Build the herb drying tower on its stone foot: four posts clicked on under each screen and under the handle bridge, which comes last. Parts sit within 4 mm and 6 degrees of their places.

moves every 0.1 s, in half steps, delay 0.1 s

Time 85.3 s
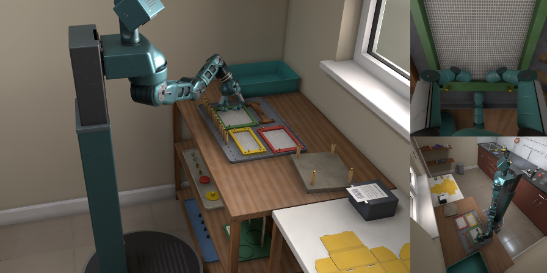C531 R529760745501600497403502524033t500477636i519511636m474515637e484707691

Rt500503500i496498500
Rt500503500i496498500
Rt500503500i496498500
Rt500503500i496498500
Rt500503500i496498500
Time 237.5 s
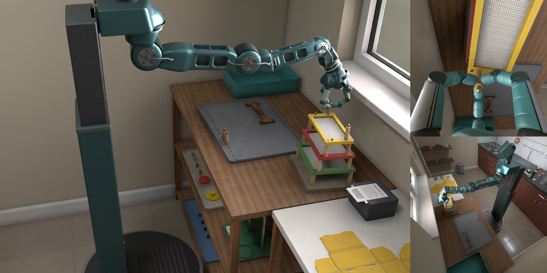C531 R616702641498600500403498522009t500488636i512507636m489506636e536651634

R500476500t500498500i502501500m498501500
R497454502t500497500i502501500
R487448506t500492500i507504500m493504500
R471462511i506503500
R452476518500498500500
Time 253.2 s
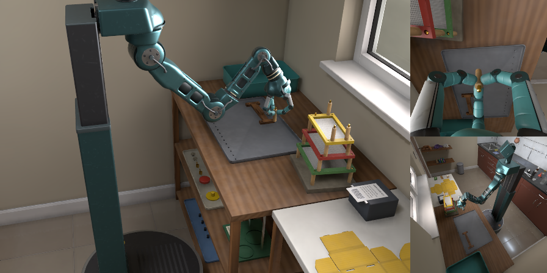C531 R570714652499600500405499532009t500488635i512507636m489506636e506702640

R584436469499514498500
R584438469499514498500
R584440469501514497500
R580448470501512497500
R572458472499508498500
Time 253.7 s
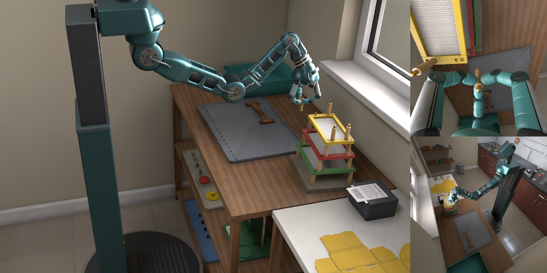C531 R593698644499600500410499544009t500488635i512507636m489506636e524681639

R554476481499506498500
R537492487
R520510495
R511516498
R504514500
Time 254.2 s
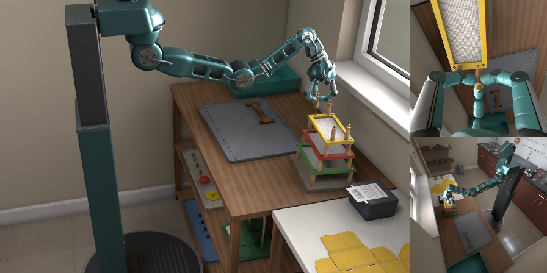C531 R604695639500600499412500547009t500488635i512507636m489506636e531667636

R500506500
hold
hold
R500500500
hold
R500506500501502502500
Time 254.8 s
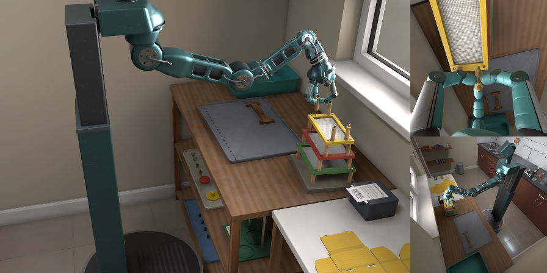C531 R604696639500600499412500547009t500488635i512507636m489506636e531668636

R500514500502502503500
R503522501504500502500
R502526499
R500528500
R500528500
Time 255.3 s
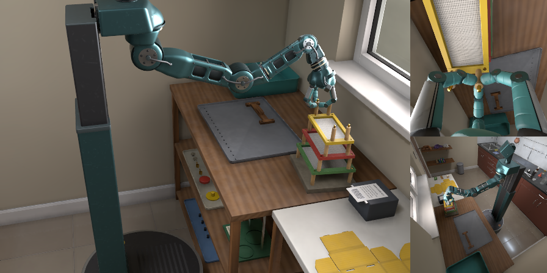C531 R604701639498600501412498547009t500488635i512507636m489506636e531669635

R498528501
R498532501
R501536502
hold
R500522500
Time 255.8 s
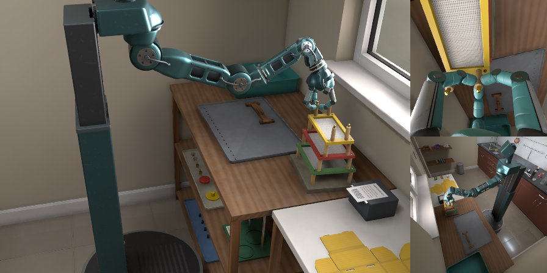C531 R604702639501600501412500547009t500488634i512507635m489506635e530671635

R500504500
R500494500
R500494500499500503500
hold
hold
